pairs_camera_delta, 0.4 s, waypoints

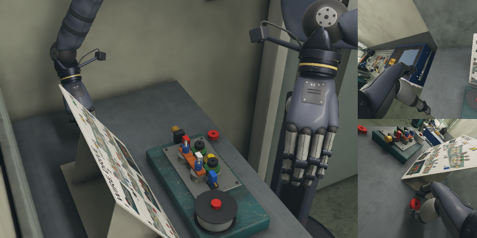R -267 19 1274, -1 79 62, 45 55 -70, 27, tips 15 26 124, 23 69 125, 7 68 125, -10 41 57, -22 41 52. L 192 58 734, 0 78 62, 26 -60 76, 96, tips 15 12 123, 21 -106 124, 4 -106 125, -13 -107 122, -28 -104 102. Camera 1739, 0 -78 -62

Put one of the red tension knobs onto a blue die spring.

R: position x=+58 y=-31 z=-31 rotation rx=+0.3 ry=-10.3 rz=-8.5 grip=-15 thumb thumb_x=+1 thumb_y=+15 thumb_z=-4 index index_x=-1 index_y=-8 index_z=-2 middle middle_x=-1 middle_y=-7 middle_z=-3 ring ring_x=-1 ring_y=+1 ring_z=-1 little little_x=+0 little_y=+0 little_z=+0 | L: position x=+1 y=+0 z=+0
